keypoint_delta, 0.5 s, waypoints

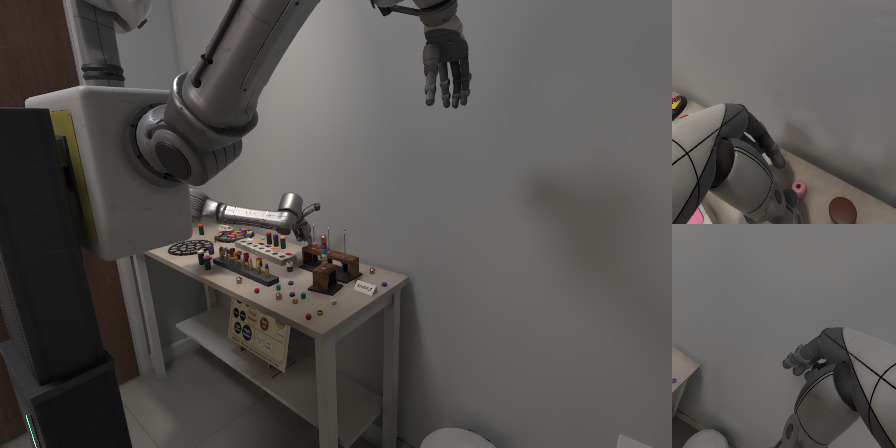R 211 -39 764, 0 100 0, 62 0 78, 104, tips 9 -10 133, 25 112 135, 7 113 135, -11 113 131. L -110 458 1318, 33 94 8, 26 0 -96, 13, tips 16 -30 123, 18 -72 123, 7 -47 80, -11 -44 71. Base. Camera 1298, -1 27 96, 100 2 0

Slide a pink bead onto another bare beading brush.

R501499500 L512540503500500502500500502t500500500i500500500m500500500r500500501 B500500500
